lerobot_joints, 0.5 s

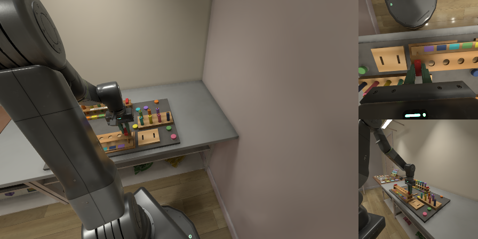R joints 24 27 103 0 50 9, 395 -223 102, 0 1 -100, 55 83 0, 15. Torso joints 431. Base. Camera -114 -60 654, 48 -51 -71, -73 -68 0
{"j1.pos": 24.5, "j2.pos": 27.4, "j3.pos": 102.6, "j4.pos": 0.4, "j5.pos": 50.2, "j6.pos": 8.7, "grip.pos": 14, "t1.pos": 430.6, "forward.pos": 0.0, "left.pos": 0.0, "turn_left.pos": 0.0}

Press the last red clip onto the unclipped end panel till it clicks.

{"j1.pos": 24.5, "j2.pos": 30.1, "j3.pos": 103.7, "j4.pos": 0.4, "j5.pos": 46.4, "j6.pos": 8.7, "grip.pos": 6, "t1.pos": 430.2, "forward.pos": -0.1, "left.pos": -0.1, "turn_left.pos": 0.0}
